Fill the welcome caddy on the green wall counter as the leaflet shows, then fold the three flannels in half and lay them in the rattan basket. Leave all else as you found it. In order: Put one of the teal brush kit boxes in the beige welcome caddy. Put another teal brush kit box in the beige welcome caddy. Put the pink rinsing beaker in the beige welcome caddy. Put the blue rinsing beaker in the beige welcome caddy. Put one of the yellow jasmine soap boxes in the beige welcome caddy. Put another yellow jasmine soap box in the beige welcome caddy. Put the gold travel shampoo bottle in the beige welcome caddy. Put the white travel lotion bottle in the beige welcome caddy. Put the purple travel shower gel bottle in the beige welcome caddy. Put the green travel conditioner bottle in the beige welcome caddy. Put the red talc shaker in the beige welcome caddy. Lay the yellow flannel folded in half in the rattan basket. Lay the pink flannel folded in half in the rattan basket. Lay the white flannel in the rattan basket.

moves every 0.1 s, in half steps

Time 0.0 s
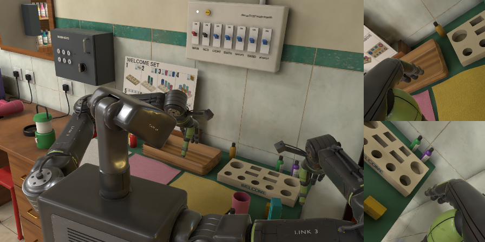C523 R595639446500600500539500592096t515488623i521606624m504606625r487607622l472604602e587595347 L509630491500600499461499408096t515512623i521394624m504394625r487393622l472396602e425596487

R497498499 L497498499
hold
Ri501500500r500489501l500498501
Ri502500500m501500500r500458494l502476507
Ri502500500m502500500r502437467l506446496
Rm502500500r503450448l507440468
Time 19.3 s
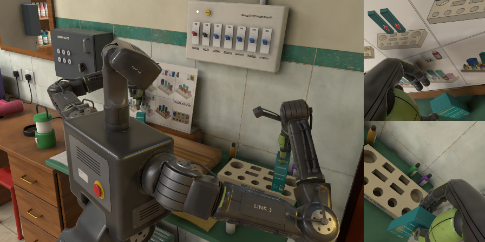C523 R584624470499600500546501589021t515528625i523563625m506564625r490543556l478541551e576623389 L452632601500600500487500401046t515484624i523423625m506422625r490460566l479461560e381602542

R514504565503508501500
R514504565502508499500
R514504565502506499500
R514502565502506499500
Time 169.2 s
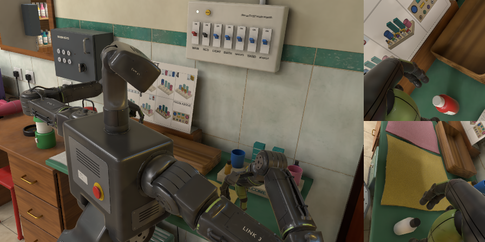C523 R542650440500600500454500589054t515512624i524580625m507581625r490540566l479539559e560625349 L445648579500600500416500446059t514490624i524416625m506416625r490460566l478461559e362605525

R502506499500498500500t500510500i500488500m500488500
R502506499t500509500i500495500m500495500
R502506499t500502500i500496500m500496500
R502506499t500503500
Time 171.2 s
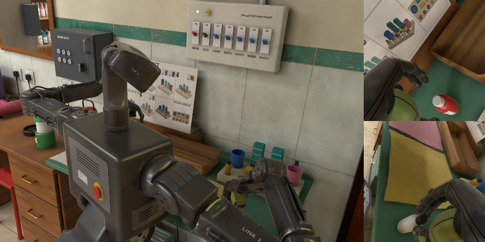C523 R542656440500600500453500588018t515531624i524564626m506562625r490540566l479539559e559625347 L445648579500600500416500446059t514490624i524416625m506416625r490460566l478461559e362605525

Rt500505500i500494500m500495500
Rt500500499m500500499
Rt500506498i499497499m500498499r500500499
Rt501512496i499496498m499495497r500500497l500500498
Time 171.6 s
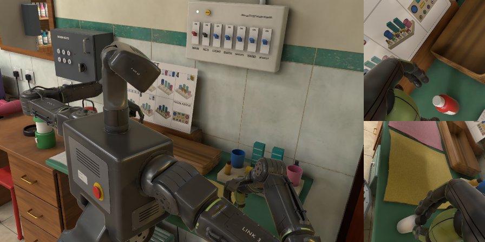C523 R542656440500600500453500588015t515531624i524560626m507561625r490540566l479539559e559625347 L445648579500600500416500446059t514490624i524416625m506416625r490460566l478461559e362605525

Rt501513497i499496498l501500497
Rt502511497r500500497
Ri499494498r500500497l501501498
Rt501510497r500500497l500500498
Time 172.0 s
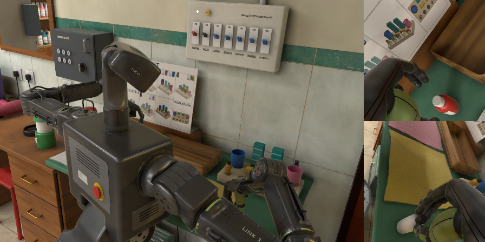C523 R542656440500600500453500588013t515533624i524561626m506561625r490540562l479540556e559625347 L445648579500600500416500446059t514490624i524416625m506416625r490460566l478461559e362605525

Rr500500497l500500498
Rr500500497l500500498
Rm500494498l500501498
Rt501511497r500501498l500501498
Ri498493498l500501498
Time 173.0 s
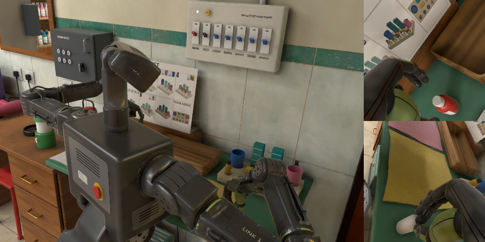C523 R542656440500600500453500588013t515533624i524560626m506560625r490542556l478542551e559626348 L445648579500600500416500446059t514490624i524416625m506416625r490460566l478461559e362605525

Ri499492497m500494497
hold
R502494499m500493497
R504478502
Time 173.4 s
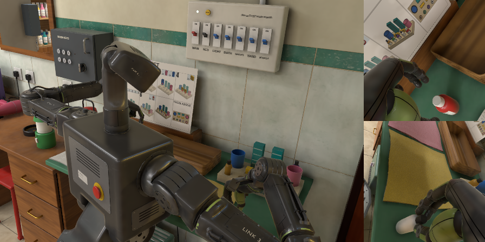C523 R542655440500600500453500588012t514533624i524560625m506560625r490543556l478542551e559626348 L445648579500600500416500446059t514490624i524416625m506416625r490460566l478461559e362605525

R507462507
R513450513
R519448518500504500500
R526462528500516500500
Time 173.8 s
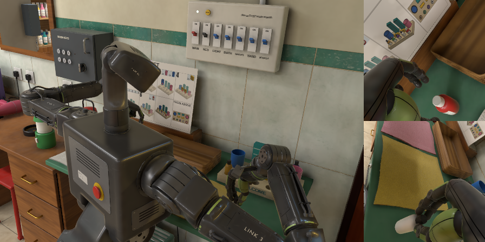C523 R545646443500600500454500589012t514533624i524560625m506560625r490543556l478542551e563628355 L445648579500600500416500446059t514490624i524416625m506416625r490460566l478461559e362605525

R532478534500526500500
R537488538502528499500
R539494541502528499500
R540496543502530499500
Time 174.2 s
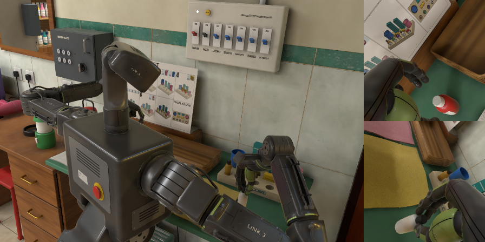C523 R552642451500600501473500596012t514533624i524560625m506560625r490543556l478542551e567631364 L445648579500600500416500446059t514490624i524416625m506416625r490460566l478461559e362605525

R539494541502530499500
R539494541502528499500
R539494541503528498500
R538494542503530498500t503513496
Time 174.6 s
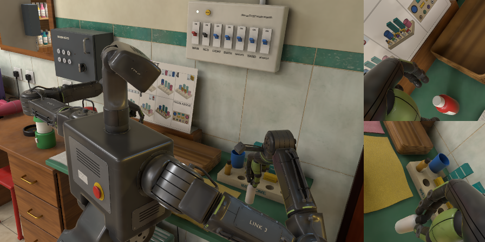C523 R561642461501600501495499600012t514533624i524560625m506560625r490543556l478542551e570633373 L445648579500600500416500446059t514490624i524416625m506416625r490460566l478461559e362605525

R538494542501528497500
R539494541501528497500
R539494541502530499500
R539496541502530499500
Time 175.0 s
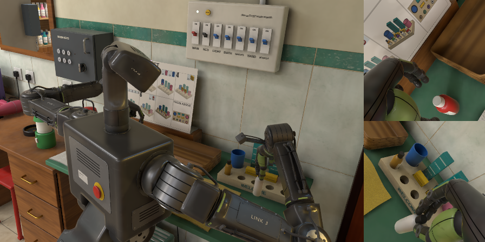C523 R570641471502600501517498599012t515533624i524560625m506560625r490543556l478542551e572633383 L446648579500600500416500446059t514490624i524416625m506416625r490460566l478461559e362605525

R539496541503528498500
R539498541503528498500
R539504544502524499500
R538514547
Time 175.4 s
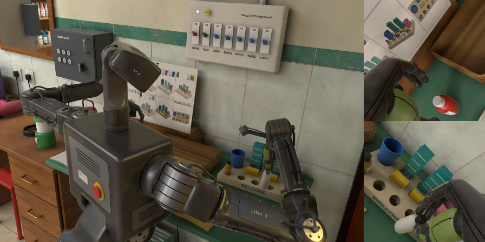C523 R578641481503600502537497593012t515533624i524560625m506560625r490543556l478542551e573634393 L445648579500600500416500446059t514490624i524416625m506416625r490460566l478461559e362605525

R534520544
R528518534
R519512521
R510504508
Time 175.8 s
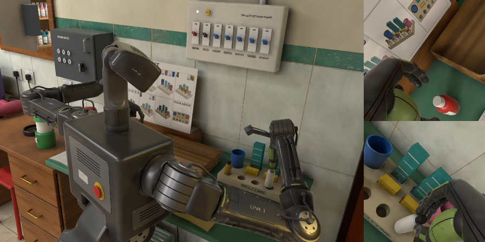C523 R584645489503600502537497593012t515533624i524560625m506560625r490543556l478542551e573635399 L446648579500600499416499446059t514490624i524416625m506416625r490460566l478461559e362605525

hold
R498498497
hold
R499500498501500497500
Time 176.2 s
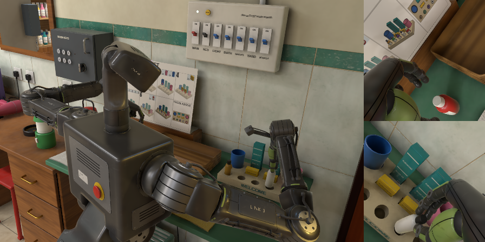C523 R585645489503600502537497593012t515533624i524560625m506560625r490543556l478542551e572635399 L445648579500600500416500446059t514490624i524416625m506416625r490460566l478461559e362605525

R498502497500500493500
R498504497499500491500
R499504496
R499504496
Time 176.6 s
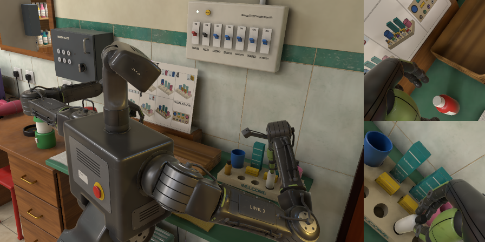C523 R585647489508600502537496593012t515533624i524560625m506560625r490543556l478542551e572635399 L445648579500600499416500446059t514490624i524416625m506416625r490460566l478461559e362605525

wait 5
R499496496
hold
hold
Rt501513496i498492497m500495498
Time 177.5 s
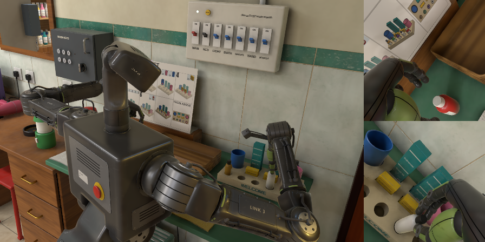C523 R585647489508600502537496593012t515533624i524560625m506560625r490543556l478542551e572636399 L446648579500600499416500446059t514490624i524416625m506416625r490460566l478461559e362605525

hold
hold
hold
R501500497
R501502497
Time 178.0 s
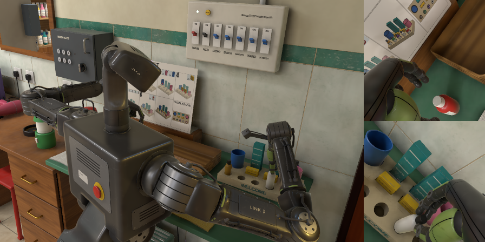C523 R585647489508600502537496593012t515533624i524560625m506560625r490543556l478542551e572636399 L446648579500600499416500446059t514490624i524416625m506416625r490460566l478461559e362605525

R501506497
R501506497
R499506496
R499506496
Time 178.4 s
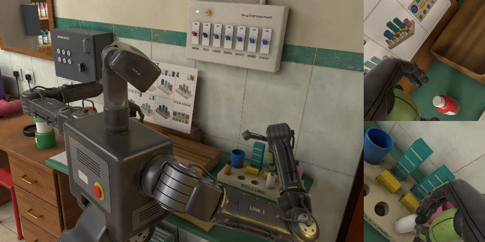C523 R585649489508600502537496593012t515533624i524560625m506560625r490543556l478542551e572636398 L446648579500600499416500446059t514490624i524416625m506416625r490460566l478461559e362605525

R501508497
R501508497
R498506497
R498506497
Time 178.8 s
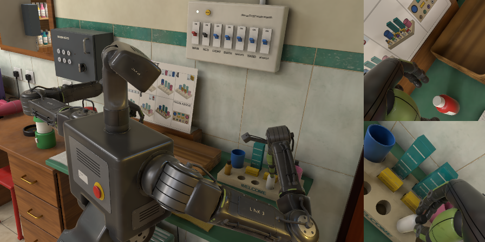C523 R585651489508600502537496593012t515533624i524560625m506560625r490543556l478542551e572637397 L446648579500600499416500446059t514490624i524416625m506416625r490460566l478461559e362605525

R501506497
R501508497
R501508497
R501506497
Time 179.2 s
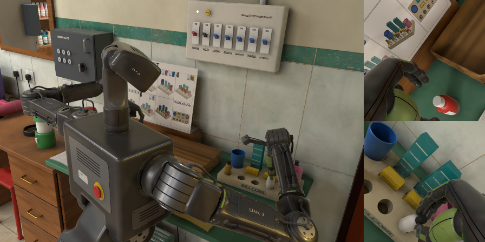C523 R585653489508600502537496593012t515533624i524560625m506560625r490543556l478542551e571638397 L446648579500600499416500446059t514490624i524416625m506416625r490460566l478461559e362605525

R499506496
R499508496
R501508497
R501498497
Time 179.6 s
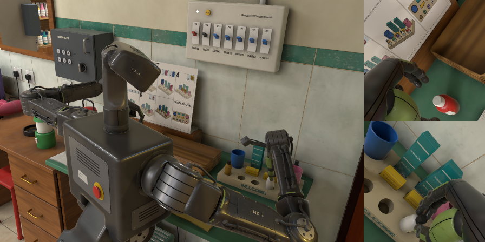C523 R585654489508600502537495593012t515533624i524560625m506560625r490543556l478542551e571639396 L445648579500600499416500446059t514490624i524416625m506416625r490460566l478461559e362605525

hold
hold
hold
hold
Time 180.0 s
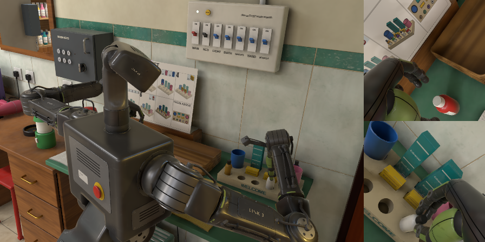C523 R585654489508600502537496593012t514533624i524560625m506560625r490543556l478542551e571639397 L446648579500600499416500446059t514490624i524416625m506416625r490460566l478461559e362605525

hold
Rt502511497i498493498
Rt501504499i499497499m500498499
Rt500499500i500501500m500501500
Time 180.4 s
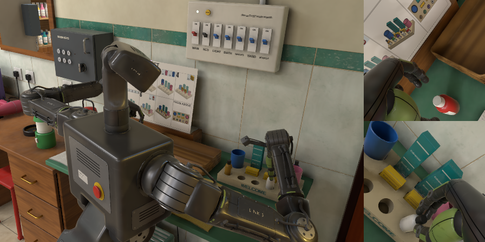C523 R585654489508600502537496593013t515532624i523561625m506560625r490543556l478542551e571639397 L445648579500600499416500446059t514490624i524416625m506416625r490460566l478461559e362605525

Rt500497500i500503500m500503500
Rt500495500i500505500m500505500
Rt500492500i500508500m500509500r500499502l500500502
Rt500494500i500506500m500506500r500498506l501498505
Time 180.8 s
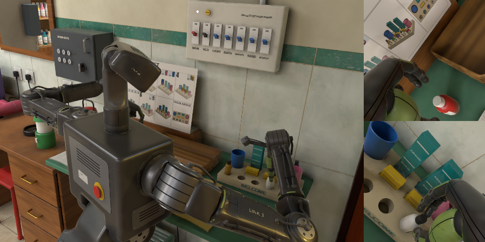C523 R585654489508600502537496593027t514526624i524568625m506567625r490542557l478542552e571639397 L446648579500600499416500446059t514490624i524416625m506416625r490460566l478461559e362605525

Rt500497500i500503500r500498504l501497505
R501496497r500497504l501498505
R499484496r500498504l500500503
R499468496t501500500l500500502
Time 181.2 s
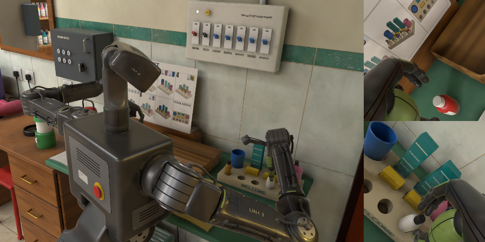C523 R585652489508600502537496593030t514524624i524569625m506569625r490539563l478540558e571638397 L446648579500600499416500446059t514490624i524416625m506416625r490460566l478461559e362605525

R502452496l500500502
R507444500500502500500r500501502
R519448504501512502500m501500500
R534456508503522505500
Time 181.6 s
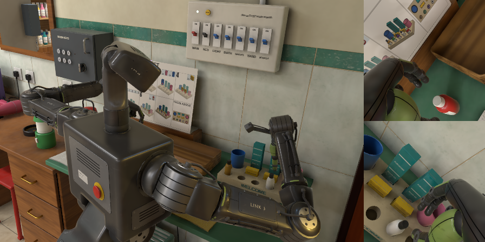C523 R588641490507600502543495590030t515524624i524569625m506569625r490540566l478539559e573633401 L445648579500600499416500446059t514490624i524416625m506416625r490460566l478461559e362605525

R544464512505528504500
R549466513504530502500
R549468513504530502500
R548468514505528504500
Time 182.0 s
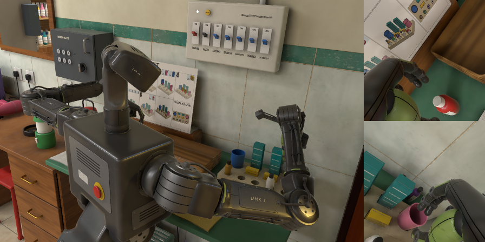C523 R598634494504600504562495578030t515524624i524569625m507569625r490540566l478539559e574628407 L446648579500600499416500446059t514490624i524416625m506416625r490460566l478461559e362605525

R547474517507528503500
R546480522506528501500
R543492532503528501500
R538504540503524501500
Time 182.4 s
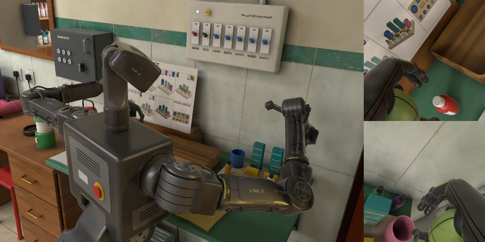C523 R608631500503600506577494564030t515524624i524569625m507569625r490540566l478539559e573624416 L446648579500600500416500446059t514490624i524416625m506416625r490460566l478461559e361605525

R535514546504522499500
R535520549503524498500
R531524547502524499500
R528528542503520501500
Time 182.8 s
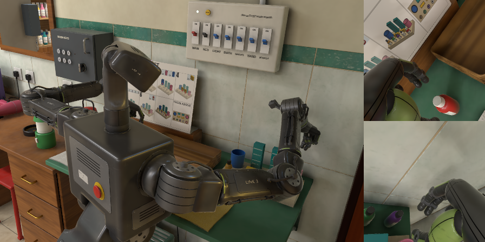C523 R615636511504600506587494549030t515524624i524569625m507569625r490540566l478539559e570621428 L446648579500600499416500446059t514490624i524416625m506416625r490460566l478461559e361605525

R520540534503512498500
R511550524
R505548516
R501536509
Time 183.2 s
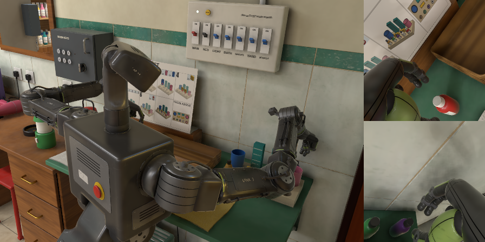C523 R618646516505600507588493546030t515524624i524569625m507569625r490540566l478539559e566623433 L446648579500600499416500446059t514490624i524416625m506416625r490460566l478461559e361605525

R499518503
hold
R501498497
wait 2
R499502498t500504500i500498500m500498500
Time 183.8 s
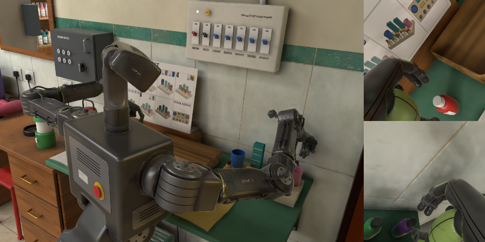C523 R618648517505600507588492547030t515524624i524569625m507569625r490540566l478539559e566625433 L445648579500600499416500446059t514490624i524416625m506416625r490460566l478461559e361605525

R500508500501500502500t500501500i500499500m499500500
R500514500
R500518500m500501500
R500522500
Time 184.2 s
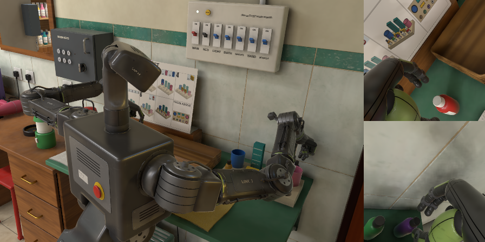C523 R618651517504600508588493547028t515525624i524568625m506568625r490540566l478539559e565626434 L445648579500600499416500446059t514490624i524416625m506416625r490460566l478461559e361605525

R500522500
R499516498
R499510496
R499504496
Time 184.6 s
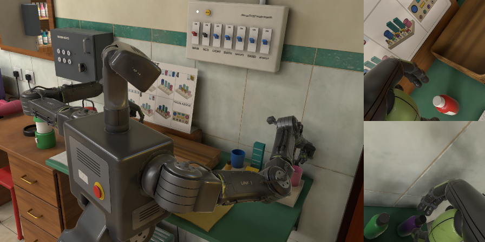C523 R618655518504600508588493547028t515525624i524568625m506569625r490540566l478539559e565628433 L446648579500600499416500446059t514490624i524416625m506416625r490460566l478461559e361605525

hold
hold
Rt500504500i500495500m500495500
hold
Rt500504500i500495500m500495500
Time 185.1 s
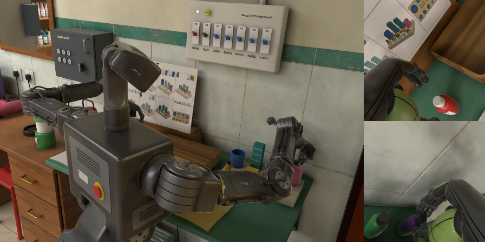C523 R618656518504600508588493547022t515528624i524565625m506565625r490540566l478539559e565628433 L445648579500600499416500446059t514490624i524416625m506416625r490460566l478461559e361605525

Rt500504500i500495500m500495500
Ri500495500m500495500
Rt500503500i500495500m500495500
Rt500501500i500498500m500499500
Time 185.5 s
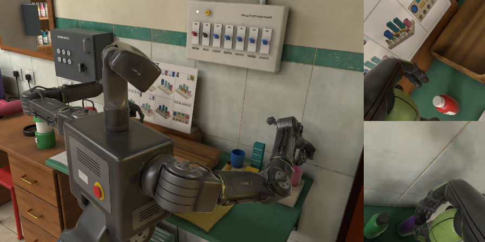C523 R618655518504600508588493547016t515530625i524560626m506560626r490540566l478539559e565628433 L445648579500600499416500446059t514490624i524416625m506416625r490460566l478461559e361605525

Rt500508498i499497499m500498499r500500499l501500499
Rt501513496i499495498m499496498r500500497l501500497
Rt501515495i499493497m499494497
Rr500500497l501500497
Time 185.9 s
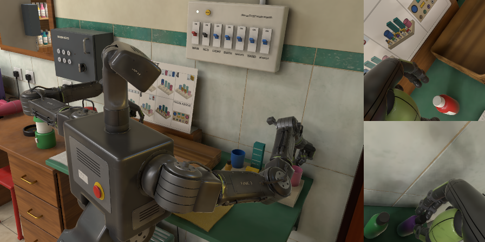C523 R618656518504600508588493547013t515532624i524560626m506560625r490540563l479540557e565628433 L446648579500600499416500446059t514490624i524416625m506416625r490460566l478461559e361605525

Rt502514496i498491497m500493497r500500497l500500498
Rl500500498
R501498497r500500497l500500498
hold
Rr500501497l500501498
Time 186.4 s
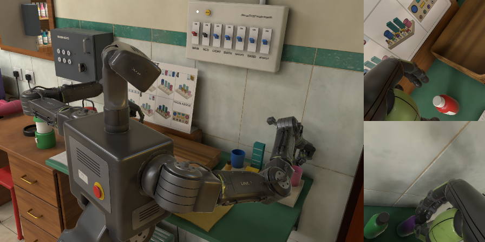C523 R618656518504600508588493547013t515532624i524560625m506560625r490540559l479540554e565628433 L445648579500600499416500446059t514490624i524416625m506416625r490460566l478461559e361605525

hold
R501492497
R499476496r500501499l500501498e506484501
R498456494e509474499
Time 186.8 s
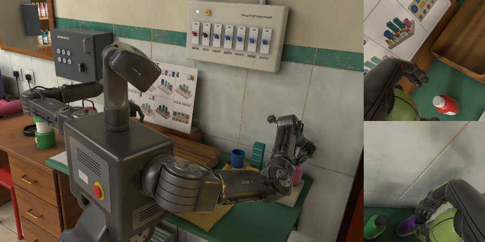C523 R618652518504600508588493546013t515532624i524560625m506560625r490541557l478541552e565627433 L446648579500600499416500446059t514490624i524416625m506416625r490460566l478461559e361605525

R499438491
R498430489r499501499
R497428485
R496430479
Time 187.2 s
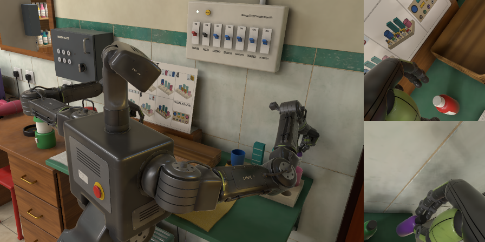C523 R617638515504600508588492546013t515532624i524560625m506560625r490542556l478541551e567620433 L445648579500600499416500446059t514490624i524416625m506416625r490460566l478461559e361605525

R492434474
R485444469
R475462462500494500500
R465480454500490500500
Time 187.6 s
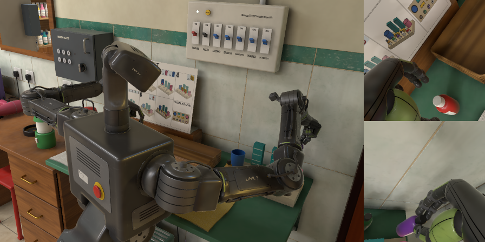C523 R613628509505600508587492549013t515532624i524560625m506560625r490542556l478541551e570618429 L445648579500600499416500446059t514490624i524416625m506416625r490460566l478461559e361605525

R455492450498488501500
R450498449498488501500
R449500452500488500500
R445500460500490500500e508518461
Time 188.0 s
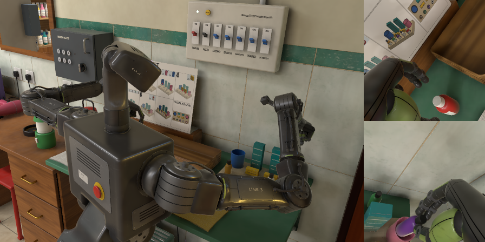C523 R602628498505600508582491556013t515532624i524560625m506560625r490542556l478541551e573624418 L446648579500600499416500446059t514490624i524416625m506416625r490460566l478461559e361605525

R439502476498494501500
R435504488
R430504496
R430504499
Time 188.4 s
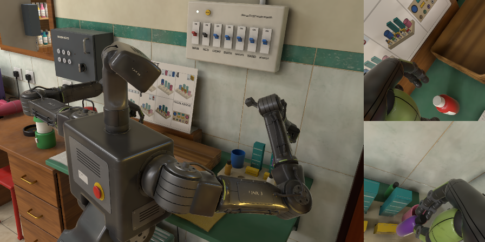C523 R588628496505600508581492557013t515532624i524560625m506560625r490542556l478541551e573627416 L445648579500600499416500446059t514490624i524416625m506416625r490460566l478461559e362605525

R431506500
R437510499
R448524498
R466540499
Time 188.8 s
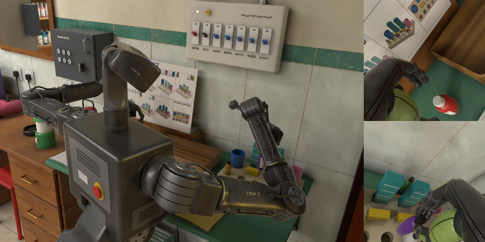C523 R575633497504600508581492557013t515532624i524560625m506560625r490542556l478541551e571630418 L445648579500600499416500446059t514490624i524416625m506416625r490460566l478461559e362605525

R478556500
R488558501
R494546499
R496528498
